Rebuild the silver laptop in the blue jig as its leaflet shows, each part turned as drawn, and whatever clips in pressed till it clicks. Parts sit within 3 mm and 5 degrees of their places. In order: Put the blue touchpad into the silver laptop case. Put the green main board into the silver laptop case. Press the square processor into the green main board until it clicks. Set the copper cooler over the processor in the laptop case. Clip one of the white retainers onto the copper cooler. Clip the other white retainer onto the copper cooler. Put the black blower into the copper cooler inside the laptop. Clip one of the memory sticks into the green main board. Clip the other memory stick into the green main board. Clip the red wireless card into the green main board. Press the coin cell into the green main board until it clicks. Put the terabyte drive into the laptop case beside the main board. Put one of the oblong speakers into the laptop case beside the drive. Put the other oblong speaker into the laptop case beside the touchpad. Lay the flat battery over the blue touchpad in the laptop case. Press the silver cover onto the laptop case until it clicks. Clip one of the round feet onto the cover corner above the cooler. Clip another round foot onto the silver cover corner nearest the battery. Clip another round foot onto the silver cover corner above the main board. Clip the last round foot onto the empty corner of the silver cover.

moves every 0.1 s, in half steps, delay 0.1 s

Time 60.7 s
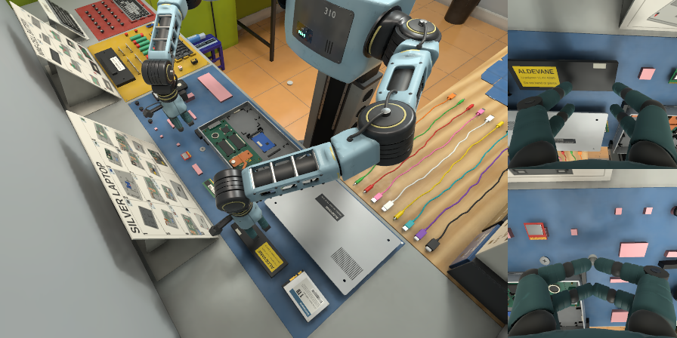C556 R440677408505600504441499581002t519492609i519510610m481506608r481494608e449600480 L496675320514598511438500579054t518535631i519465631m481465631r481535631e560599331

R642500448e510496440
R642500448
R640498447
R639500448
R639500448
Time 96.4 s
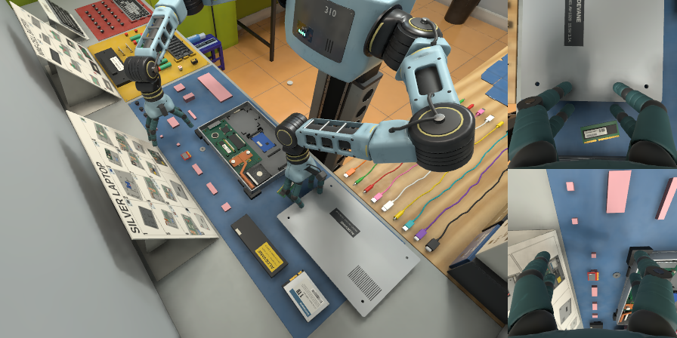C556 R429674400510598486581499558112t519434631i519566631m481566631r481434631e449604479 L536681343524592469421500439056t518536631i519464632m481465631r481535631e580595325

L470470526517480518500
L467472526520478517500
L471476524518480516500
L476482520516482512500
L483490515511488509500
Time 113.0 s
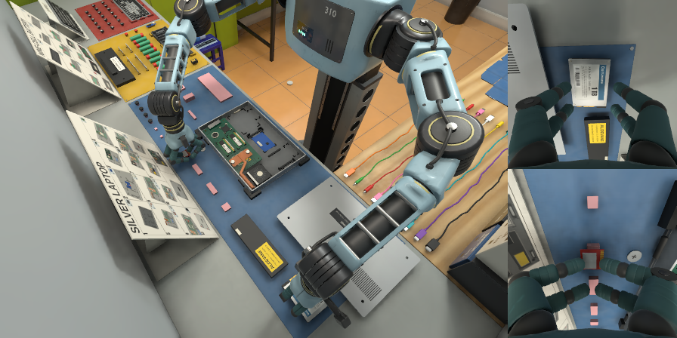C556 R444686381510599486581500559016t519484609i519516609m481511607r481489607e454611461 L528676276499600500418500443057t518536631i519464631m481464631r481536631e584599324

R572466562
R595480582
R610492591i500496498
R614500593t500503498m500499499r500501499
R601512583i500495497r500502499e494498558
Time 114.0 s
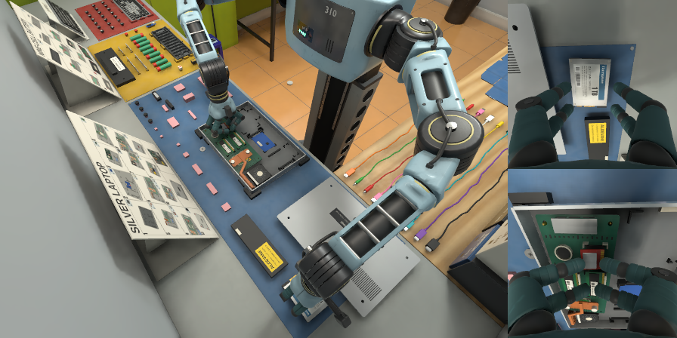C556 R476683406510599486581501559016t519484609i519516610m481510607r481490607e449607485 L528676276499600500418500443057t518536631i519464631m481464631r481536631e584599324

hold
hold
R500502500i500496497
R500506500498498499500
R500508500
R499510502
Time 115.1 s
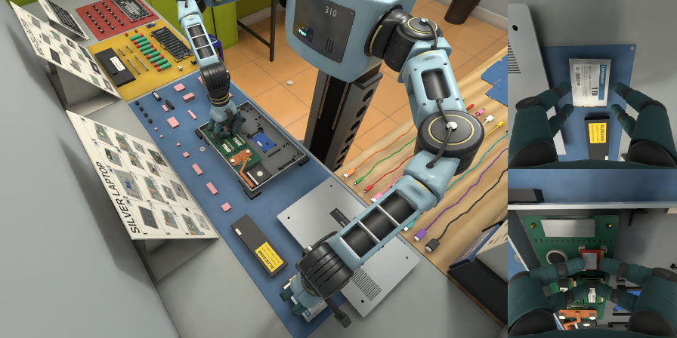C556 R476686406511598486580500559016t519484609i519516609m481511608r481489607e449609484 L528676276499600500418500443057t518536631i519464631m481464631r481536631e584599324

hold
Rt500502499i500495498m500500499
R500504504m500499499r500501500
Rt500503499i500494498
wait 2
R500508504t500508495i500487492m500493495r500507495
R500512504t500513490i500479483m500485487r500515487
R500518504t500518484i500474474m500481480r500519480
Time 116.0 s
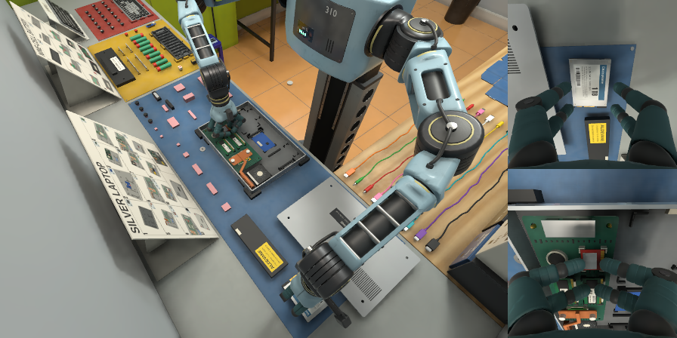C556 R476686407510598486580500560016t519484609i519516609m481509606r481491607e449609484 L528676276499600500418500443057t518536631i519464631m481464631r481536631e584599324

R500522504m500485485r500515485
R500526504m500486487
R498528503r500514487
R498530503m500486487
R498530503
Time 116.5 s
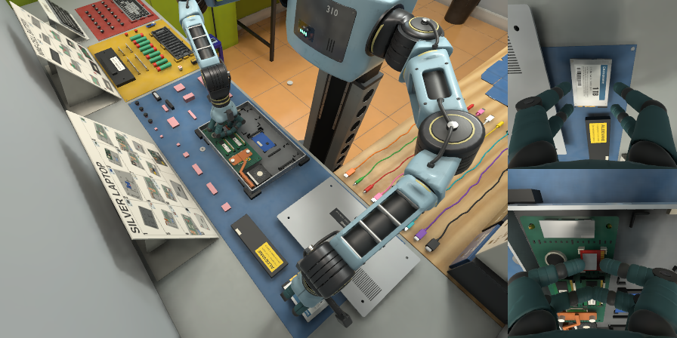C556 R476687407510599486580500559016t519484608i519516608m481504603r481495603e450609484 L528675276499600500418499443057t518536631i519464631m481464631r481536631e584599324

hold
hold
R500524504
R500520504
R500518504
hold
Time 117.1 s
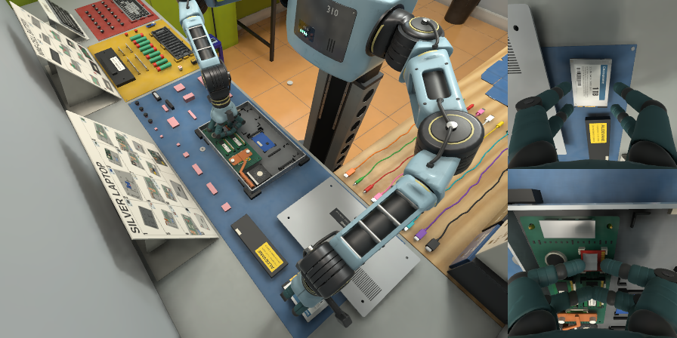C556 R476687406509599487580500559016t519485607i519517607m481504603r481495603e450609483 L528676276499600500418499443057t518536631i519464631m481464631r481536631e584600324

hold
R500506504t500514490i500478484m500489490r500512490
R501496503t500505497i500492496m500496497r500504497
R501494503t500499500i500501500m500501500r500499500
R501494503t500497500i500504500m500503500r500497500
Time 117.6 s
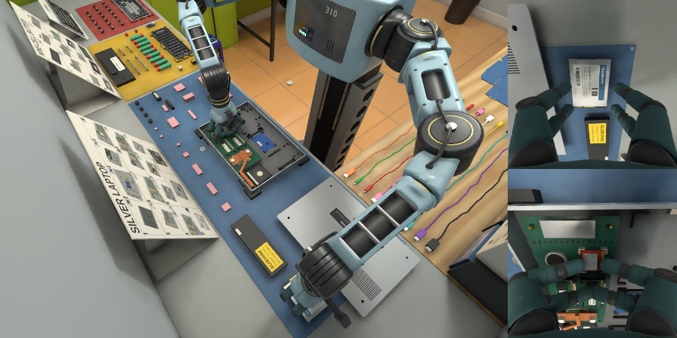C556 R476687406510599487580500559016t519485607i519517607m481505604r481494604e449609484 L528676276500600500418500443057t518536631i519464631m481464631r481536631e584600324

R501494503t500496500
R501494503t500498500m500502499r500498499
R501492503t500501500i500502500
R501488503t500501500m500505501r500495501
R501484503t500500501i500498501m500509504r500492503
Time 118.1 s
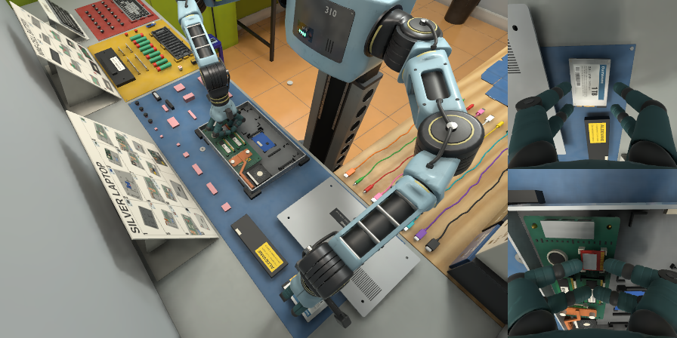C556 R476686407511598486580500559022t519482607i519521607m481508603r481491603e449609485 L528675276499600500418500443057t518536631i519464631m481464631r481536631e584599324

R499478502500504500500t500498501i500498501m500509504r500491504
R489472502503514499500t500498502i500499502m500507504r500493504
R476470501504528500500m500505503
R457478501504548500500
R440488502506566502500r500498501e498490506
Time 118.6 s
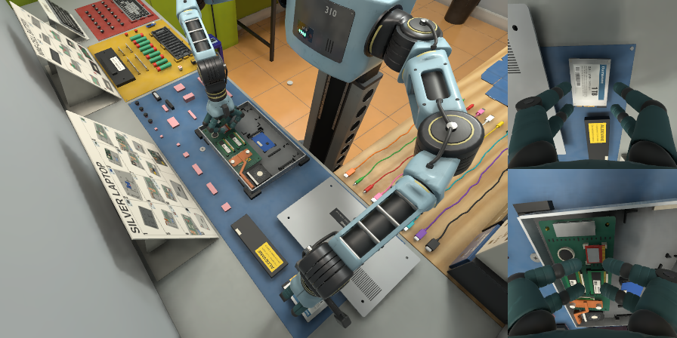C556 R473680407509599486586499550023t519480609i519520609m481518608r481482608e449607486 L528675276499600500418500443057t518536631i519464631m481464631r481536631e584599324

R428496502506578502500e499492502
R421500502506586502500e499494502
R419500501503588502500
R421500502502590504500
R421500502500590504500
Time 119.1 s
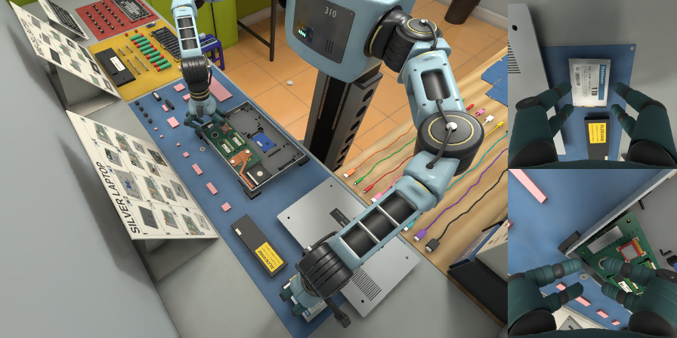C556 R457680406500599488600499491023t519480609i519520609m481519609r481480609e449605487 L528676276499600500418500443057t518536631i519464631m481464631r481536631e584599324

R421500502500588504500
R421500502497588505500
R422500503495584504500
R434502503494574506500
R448502503495560504500e500502488
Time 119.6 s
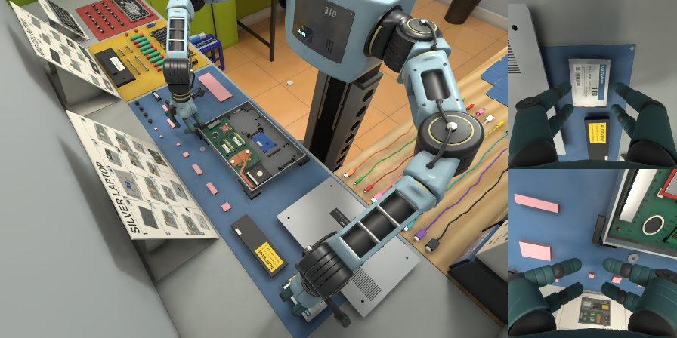C556 R439680406490599490572500431023t519480609i519520609m481519609r481480609e449606487 L528676276499600500418500443057t518536631i519464631m481464631r481536631e584599324

R467504503496538502500e500498493
R483504501496520502500
hold
R499502502
R501500503
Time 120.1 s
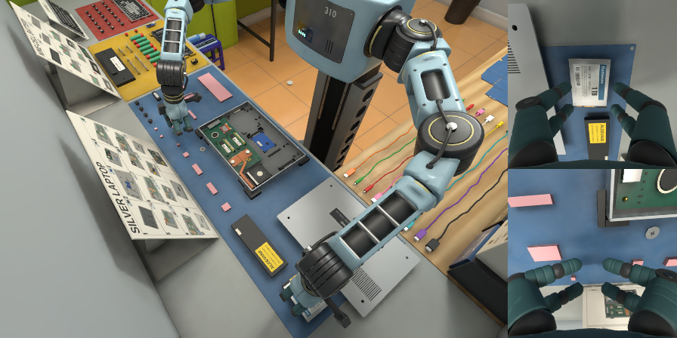C556 R433681406486598490555499416023t519480609i519520609m481519609r481480609e449606486 L528676276499600500418500443057t518536631i519464631m481464631r481536631e584600324

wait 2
R501500503500496500500i500499500
R501500503503490499500t500502499i500497499m500497499r500503499
R500498507504472498500t500501500i500499500m500500501r500500501
R499498509504452498500r500501500
R498498511504432498500m500501500
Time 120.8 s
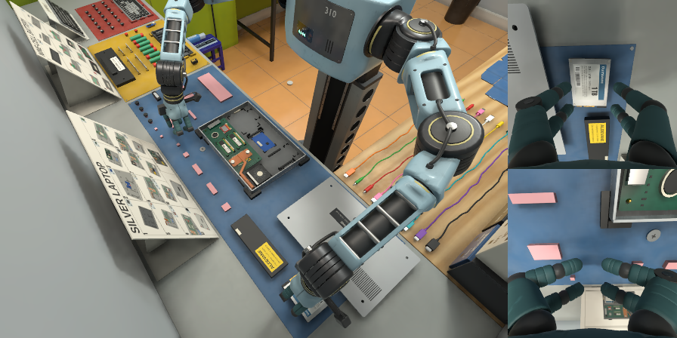C556 R433681407487599490560500420021t519481609i519518609m481518609r481482608e449606486 L528676276499600500418500443057t518536631i519464631m481464631r481536631e584600324

R497498512505418496500
R499498513504412498500
R500498512502408497500
R500500512499408497500
R497500512499406497500
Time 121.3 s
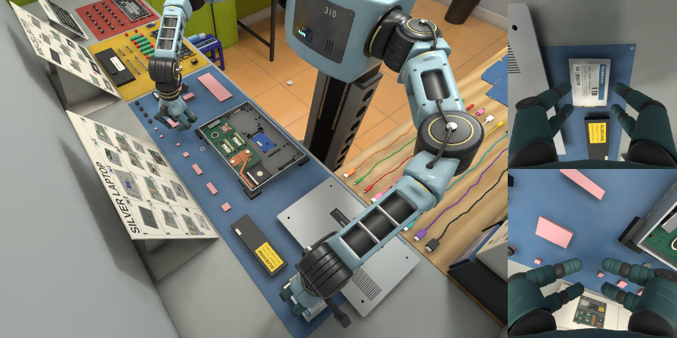C556 R433681409496599488595500468021t519481609i519518609m481519609r481481609e449606488 L528676276499600500418500443057t518536631i519464631m481464631r481536631e584600324

R498500515497408498500
R499498513494410498500e500496504
R498498511493418500500
R498498511493428500500
R499498509496450500500
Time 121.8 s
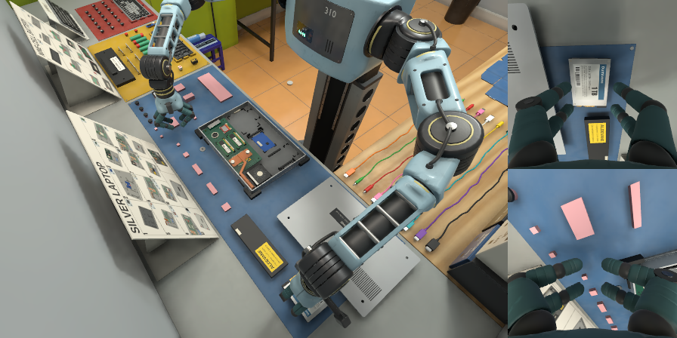C556 R432681411506599486593499536021t519481609i519518609m481519609r481481609e449606490 L528676276499600500418500443057t518536631i519464631m481464631r481536631e584600324

R500498507497470501500
R501500503498486499500
hold
R502500501
hold
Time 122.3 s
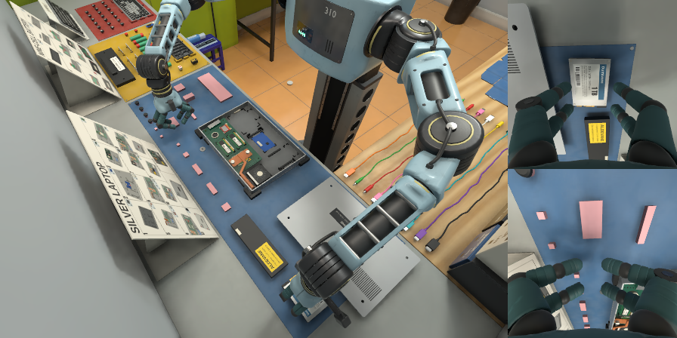C556 R432681412510598486582499557021t519481609i519518609m481519609r481481609e449606490 L528676276499600500418500443057t518536631i519464631m481464631r481536631e584600324

hold
R501504503507500507500
R500510504515498510500
R501514503520498513500
R499516502523498512500
R499516502522498514500
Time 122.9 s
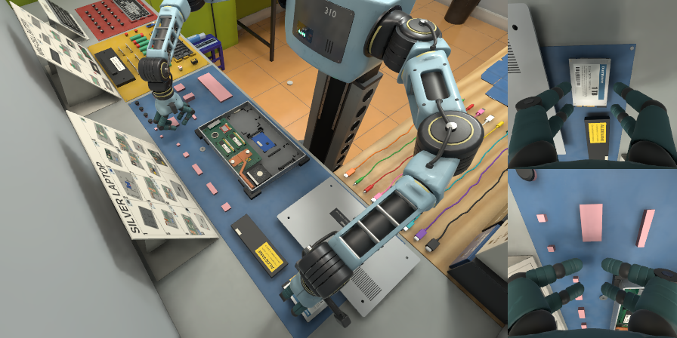C556 R432682412506600493581499558021t519481609i519518609m481519609r481481609e449606487 L528675276500600500418500443057t518536631i519464631m481464631r481536631e584600324

R500518504520498513500
R500528504515498510500
R501538503
R502534501
R501524503
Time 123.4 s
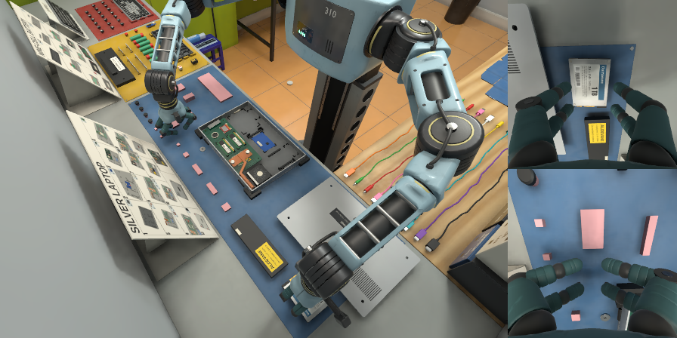C556 R431688413498600507581497559021t519481609i519518609m481519609r481481609e449607480 L528676276499600500418500443057t518536631i519464631m481464631r481536631e584600324

hold
hold
hold
R503498502500494500500
R502498504500490500500
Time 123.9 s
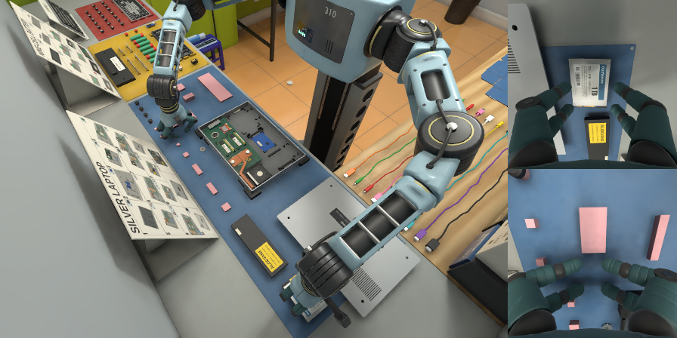C556 R431691413498600507581497559021t519481609i519518609m481519609r481481609e450609479 L528676276499600500418500443057t518536631i519464631m481464631r481536631e584600324

R501496503
R501494503
hold
hold
hold
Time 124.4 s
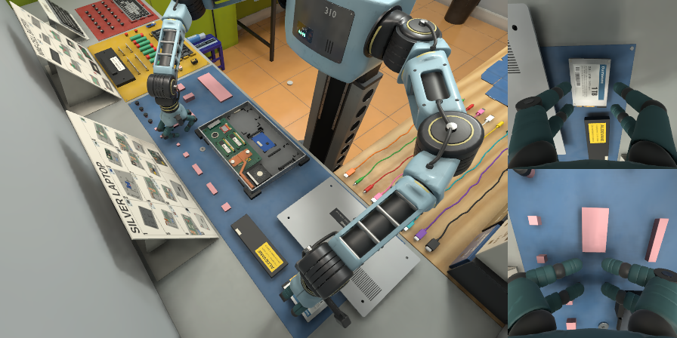C556 R431690413498600507578497562021t519481609i519518609m481519609r481481609e450608479 L528676276499600500418500443057t518536631i519464631m481464631r481536631e584600324

Rt500505500i500495500m500495500r500505500
R501500503
Rt500505500i500495500
Rt500505500i500495500m500495500r500505500
Rt500505500i500495500m500495500r500505500
Rt500505500i500495500
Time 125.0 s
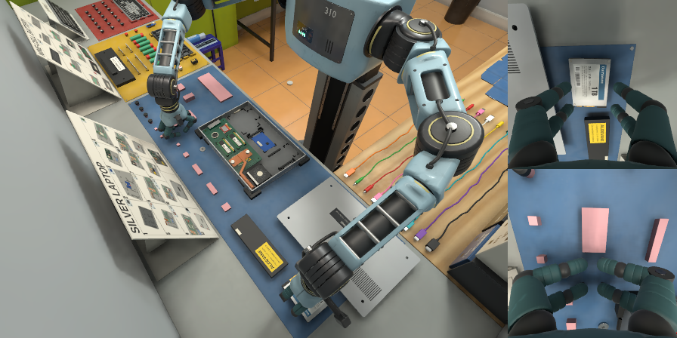C556 R431690413498600507578497562008t519488609i519512609m481513609r481487609e450609479 L528676276499600500418500443057t518536631i519464631m481464631r481536631e584600324

Rt500505500i500495500m500495500r500505500
Rt500505500i500495500m500495500r500505500
Rt500504500i500495500r500505500
Rt500501500i500498500r500502500
R502496501t500502499i500497498m500498499r500502499
R502490501500498500500t500503498i500497497m500497498r500502498
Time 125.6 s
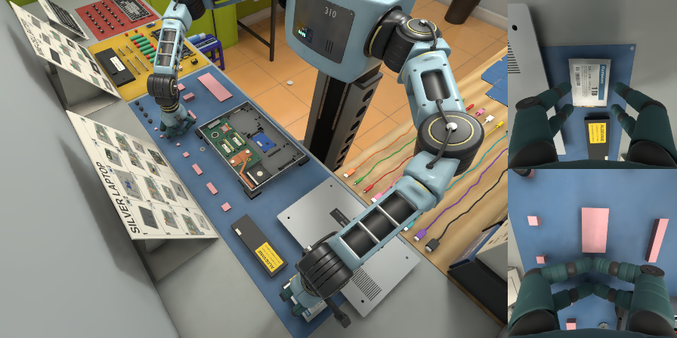C556 R431690413498600507578497562000t519494610i519507610m481507609r481494609e450609479 L528676276499600500418500443057t518536631i519464631m481464631r481536631e584600324

R506474502501492498500t500503498
R514460500499484497500
R530452498500466493500m500498499
R545452496501448491500t500501499
R562462492501430487500
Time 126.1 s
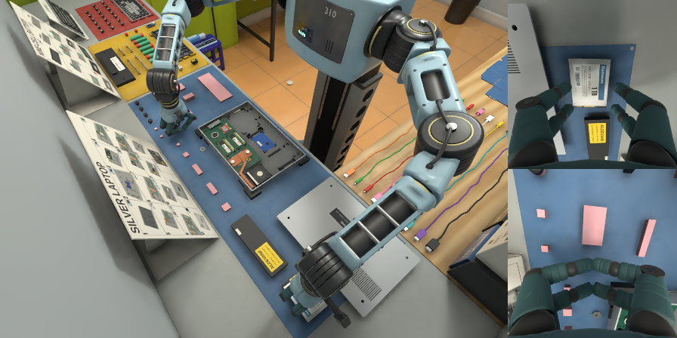C556 R434685413499600507572496570000t519495609i519507609m481507609r481494609e449606481 L528676276500600500418500443057t518536631i519464631m481464631r481536631e584600324

R570476490501418484500
R575488490499412483500
R575494490499410483500i500498499
R575498490496412483500i500498499e502498482
R575498490495412482500i500498499
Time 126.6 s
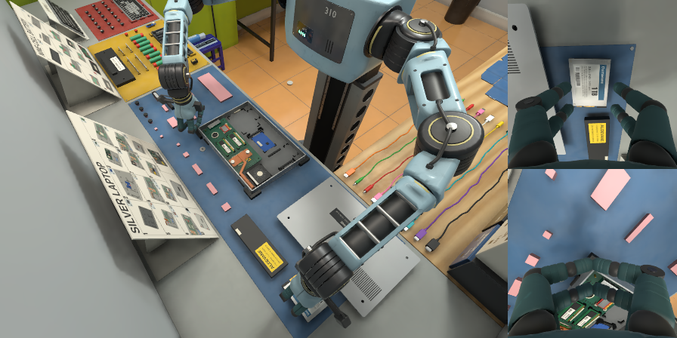C556 R448679410505600508518491598000t519494609i519507609m481507609r481494609e449605480 L528676276500600500418500443057t518536631i519464631m481464631r481536631e584600324

R575500490495414482500i500498498
R572502491494416484500
R562510492492428486500t500501499
R548518495494444487500
R532520499496464491500m500499499
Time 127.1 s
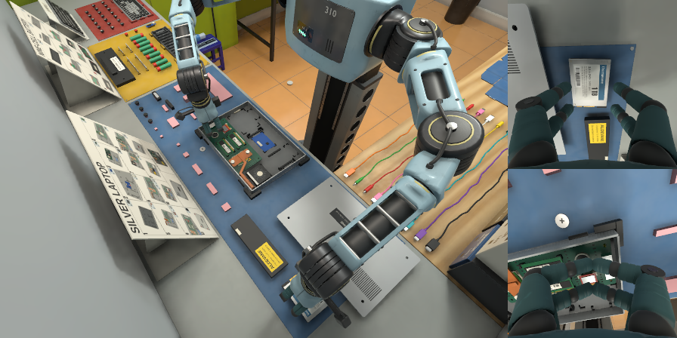C556 R464680408511599510455496589000t519494609i519507609m481507609r481494609e450605476 L528676276499600500418500443057t518536631i519464631m481464631r481536631e584599324

R516518501
R506510502498492499500t500500499
hold
Ri500499499
Rt500501499
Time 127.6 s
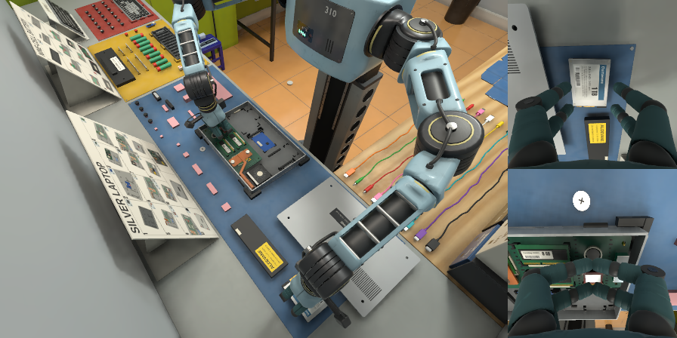C556 R468683407513599510440500580000t519493609i519507609m481507609r481494609e450607474 L528676276499600500418500443057t518536631i519464631m481464631r481536631e584599324

Ri500499499
R501498503r500501499
R501492503500502500500t500497500i500502500m500502500r500498500
R499486502500506500500t500491500i500509500m500508500r500492500
R496482500501516503500t500487500i500513500m500511500r500488500
R493482496501532506500m500510500
R491488492505552508500
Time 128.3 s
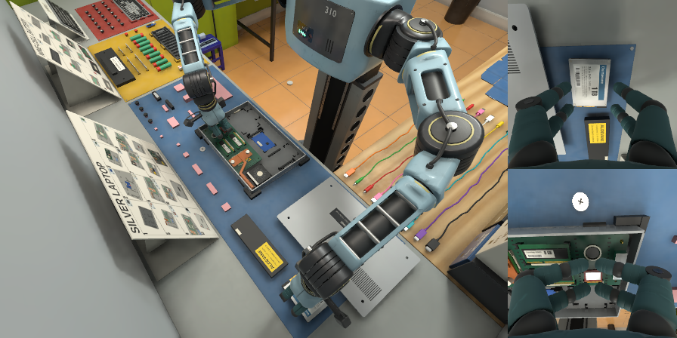C556 R468681407513599510444499583011t519486609i519513609m481513609r481488609e450607475 L528676276499600500418500443057t518536631i519464631m481464631r481536631e584599324

R486494489505570510500i500502500
R484498488506584513500
R482498487503590514500t500501500
R484500485503592514500i500499500
R482500484502592511500e501494491
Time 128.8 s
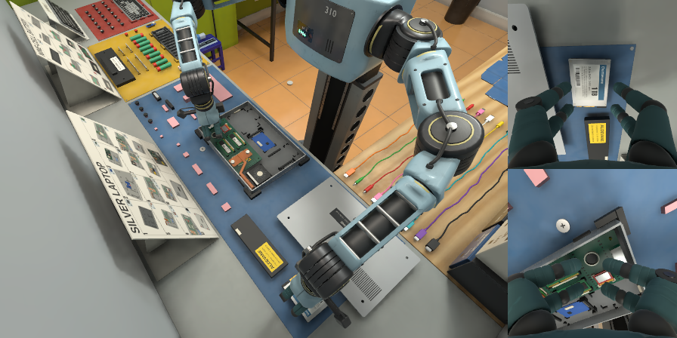C556 R465680404510599507493493600023t519480609i519519609m481519609r481481609e450606474 L528676276499600500418500443057t518536631i519464631m481464631r481536631e584599324

R481500485502592511500
R481498485501592510500
R482500487500592512500
R482500487498592511500
R482500487499592509500
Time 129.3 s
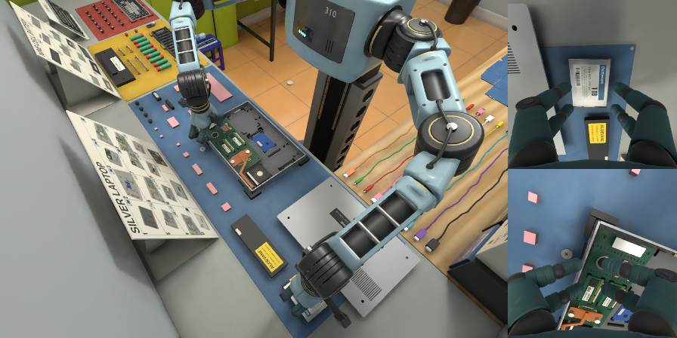C556 R461680400505600504560494580021t519481609i519519609m481519609r481481609e450605472 L528676276499600500418500443057t518536631i519464631m481464631r481536631e584599324

R482498484497592508500
R482498484496592507500
R481500485496592507500
R482500487494592506500
R482500487494592506500
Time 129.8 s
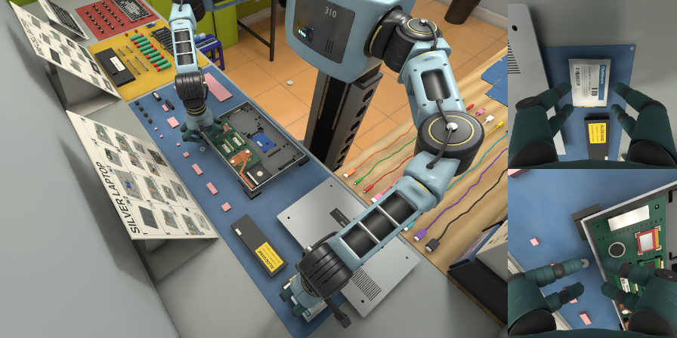C556 R456680396500600500598500522021t519481609i519519609m481519609r481481609e451606471 L528676276499600500418500443057t518536631i519464631m481464631r481536631e584599324

R481498485492594505500
R482498484492592505500
R484500485491592504500e503500488
R482500487491588504500
R486500489489578502500
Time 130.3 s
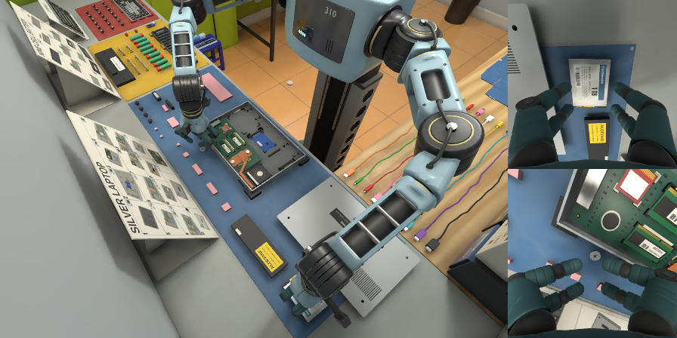C556 R452680392495600497588503453021t519481609i519519609m481519609r481481609e451608469 L528676276499600500418500443057t518536631i519464631m481464631r481536631e584599324

R488500493492564502500
R492502495494542501500
R497502498497522501500
hold
R501500503
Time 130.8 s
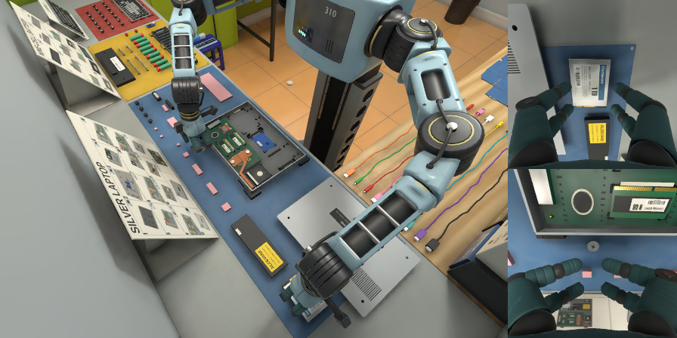C556 R450681390492600494560500420021t519481609i519519609m481519609r481481609e452608468 L528676276499600500418500443057t518536631i519464631m481464631r481536631e584599324

hold
hold
R500508504498510499500
R500518504498520499500
R500524507497528501500
R500528507499528502500
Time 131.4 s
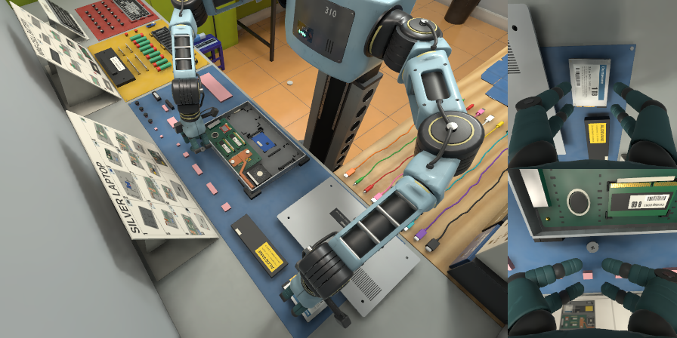C556 R449682390492600494555500416021t519481609i519519609m481519609r481481609e452609468 L528676276499600500418500443057t518536631i519464631m481464631r481536631e584599324

R500536507
R500544504500508500500
R501536503
R502524501
R501510503
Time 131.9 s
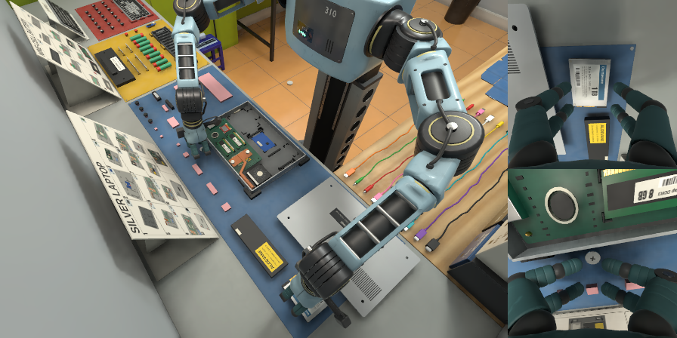C556 R449690391491599495544500410021t519481609i519519609m481519609r481481609e453613467 L528676276499600500418500443057t518536631i519464631m481464631r481536631e584599324

hold
hold
hold
R501500503t500505500i500495500m500495500r500505500
hold
hold
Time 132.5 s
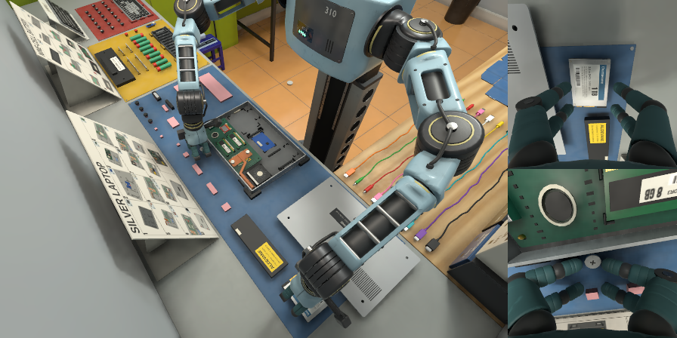C556 R449692391491599495544500410020t519482609i519518609m481518609r481482609e453614467 L528676276499600500418500443057t518536631i519464631m481464631r481536631e584599324

Rt500504500i500495500m500495500r500505500
Rt500504500i500495500m500495500r500505500
Rt500499500i500501500m500495500r500505500
R501502503m500495500r500505500
Rm500495500r500505500
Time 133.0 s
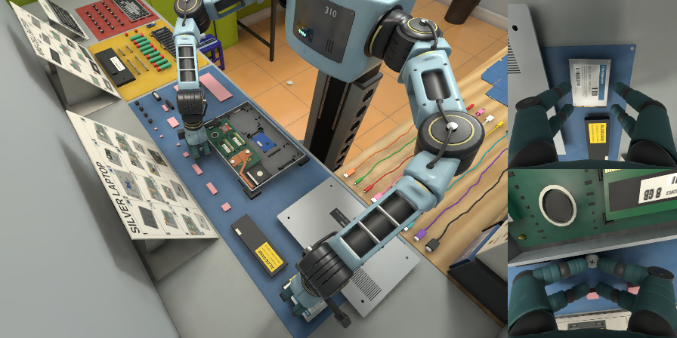C556 R449692391491599495544500410010t519487609i519513609m481511609r481489609e453613467 L528676276499600500418500443057t518536631i519464631m481464631r481536631e584599324

Rm500495500r500505500
Ri500499500m500500499r500500499
R501496503t500502500i500497499m500499498r500501498
R501490503
R501474503500494500500t500502499i500497499m500498498r500502498
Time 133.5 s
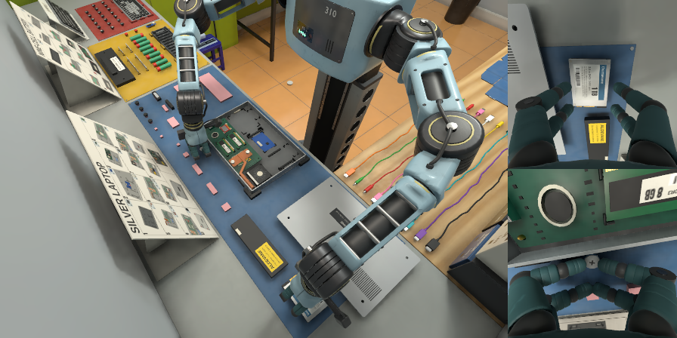C556 R449692391491599495544500410011t519486608i519513608m481507609r481493609e453614467 L528676276499600500418500443057t518536631i519464631m481464631r481536631e584599324

R504458505502484501500t500502499m500498499
R506446509504464500500r500502499
R511446512506444499500i500497499
R514458516508426498500
R517472518508414498500
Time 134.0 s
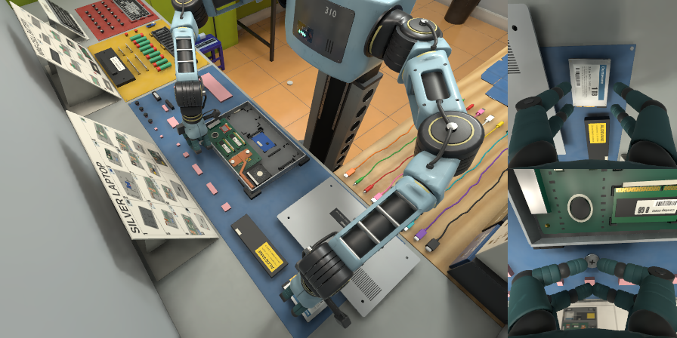C556 R450683392491600495560501420010t519487608i519513609m481507608r481493608e452609469 L528676276499600500418500443057t518536631i519464631m481464631r481536631e584599324

R517486518510410499500i500497498m500498499
R519494519508408498500
R520498517508406498500e498490503
R519500519507406497500e498490503
R519500519508408495500e498488503
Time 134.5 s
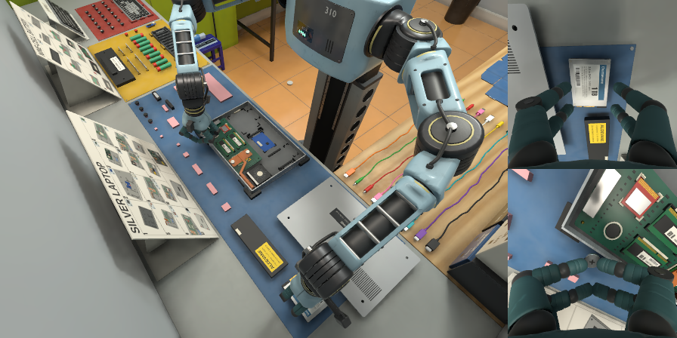C556 R454680395495600497597504476010t519487608i519513609m481507608r481493608e451607471 L528676276499600500418500443057t518536631i519464631m481464631r481536631e584599324

R517500518508408495500
R519500519505406496500
R519498519503406495500
R519498519503406495500
R519498519503408495500
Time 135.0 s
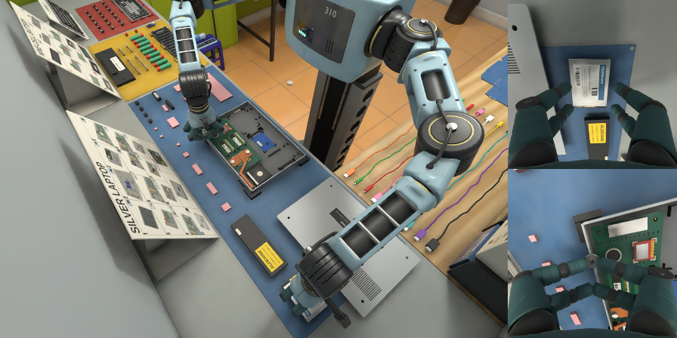C556 R458680399499600500589501546010t519487608i519513609m481507608r481493608e450605473 L528676276499600500418500443057t518536631i519464631m481464631r481536631e584599324

R517500518502408494500
R518500516502408494500
R520500517500406493500
R519498519500406493500
R519498519498406492500
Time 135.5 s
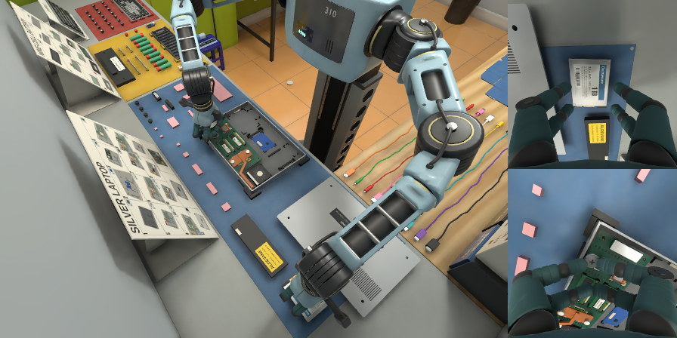C556 R462680402503600502537497593010t519487608i519513609m481507608r481493608e450605474 L528676276499600500418500443057t518536631i519464631m481464631r481536631e584599324

R517500518498408492500
R517500518498408492500
R517502518496412491500e499492502
R516508515496422491500e500498500
R513516513497438493500
